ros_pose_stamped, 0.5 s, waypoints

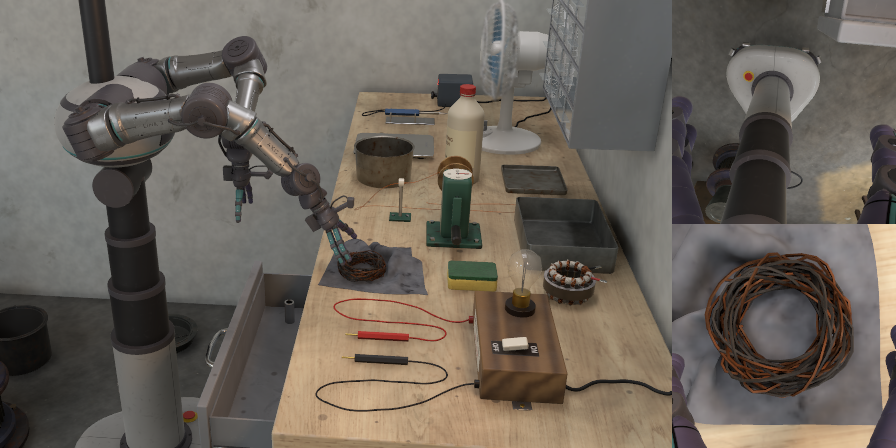R 523 -179 209, 57 -5 -82, -7 -100 1, 83, tips 0 -56 93, 8 55 94, -8 55 94. L 274 -28 214, 0 0 -100, 0 -100 0, 83, tips 0 50 96, 8 -49 97, -8 -49 97. Camera 643 -1623 968, -9 89 -44, 99 10 0
right_pose: {position: {x: 0.5234, y: -0.1788, z: 0.2085}, orientation: {x: 0.953, y: -0.033, z: 0.301, w: 0.018}}
right_gripper: {position: 0.0832}
right_thumb: {thumb_x: 0.0000, thumb_y: -0.0557, thumb_z: 0.0927}
right_index: {index_x: 0.0076, index_y: 0.0549, index_z: 0.0937}
right_middle: {middle_x: -0.0076, middle_y: 0.0553, middle_z: 0.0935}
left_pose: {position: {x: 0.2744, y: -0.0278, z: 0.2142}, orientation: {x: -1.000, y: 0.000, z: 0.001, w: 0.000}}
left_gripper: {position: 0.0832}
left_thumb: {thumb_x: 0.0000, thumb_y: 0.0500, thumb_z: 0.0960}
left_index: {index_x: 0.0076, index_y: -0.0493, index_z: 0.0967}
left_middle: {middle_x: -0.0076, middle_y: -0.0493, middle_z: 0.0967}

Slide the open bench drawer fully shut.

right_pose: {position: {x: 0.4378, y: -0.2330, z: 0.2020}, orientation: {x: 0.939, y: 0.129, z: 0.311, w: 0.077}}
right_gripper: {position: 0.0710}
right_thumb: {thumb_x: 0.0000, thumb_y: -0.0423, thumb_z: 0.0962}
right_index: {index_x: 0.0076, index_y: 0.0375, index_z: 0.0970}
right_middle: {middle_x: -0.0076, middle_y: 0.0387, middle_z: 0.0966}
left_pose: {position: {x: 0.2743, y: -0.0278, z: 0.2143}, orientation: {x: -1.000, y: 0.000, z: 0.000, w: 0.000}}
